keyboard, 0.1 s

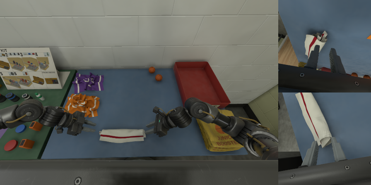R 49 637 203, -66 75 -2, 22 22 95, 32. L -259 636 212, 62 79 2, -13 8 99, 25. Base. Head 0 54. Camera 1510, 0 81 58, 100 0 0

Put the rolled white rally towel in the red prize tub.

R> a4 r2 s1 i1 q1 l1 z4 L> a2 r3 w4 i2 e3 j2 z5
